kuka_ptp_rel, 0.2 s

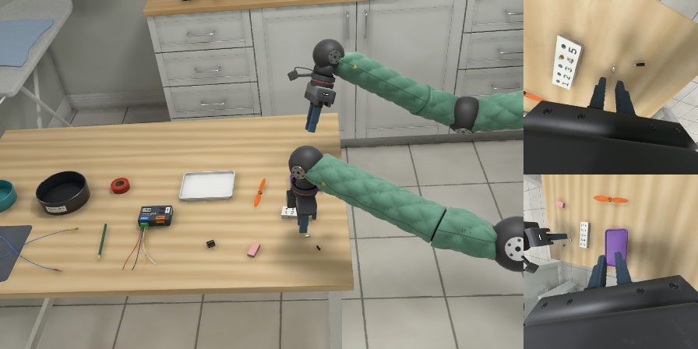R joints 49 41 -10 81 -116 102 7, 908 -536 966, 35 37 -86, 13 -93 -34, 16. L joints 73 -20 -42 33 31 -96 37, 985 -271 846, 10 0 -100, 4 100 0, 18. Torso joints 574. Camera 1120 818 1952, -3 -77 -64, -99 12 -10

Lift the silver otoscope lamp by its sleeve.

R: PTP_REL {A1 0.37, A2 -0.16, A3 -0.38, A4 -0.40, A5 -0.30, A6 0.02, A7 0.28}
L: PTP_REL {A1 -0.15, A2 -0.32, A3 -0.04, A4 -1.12, A5 -0.21, A6 1.02, A7 -0.27}
